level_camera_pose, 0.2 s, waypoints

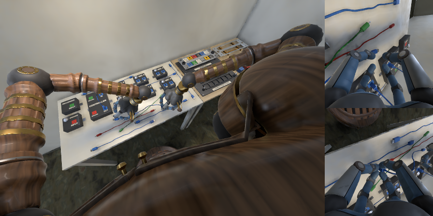R 13 697 383, -47 87 -10, -74 -34 58, 11, tips 0 -13 177, 18 -4 178, -4 18 178, -12 0 176. L -303 686 316, -71 69 -14, -34 -51 -79, 36, tips 0 28 179, 27 0 179, 0 -27 179, -27 -1 178. Base. Camera 758, 0 88 47, 100 0 0
R503674346453587490426466558011t500500500i500500500m500500500r500500500 L424671329429569486466449421036t500500500i500500500m500500500r500500500 B500500500

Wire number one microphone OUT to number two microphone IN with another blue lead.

R503674346452587490426466558000i493504497m504494497r501500500 L419678327429569486465449422035
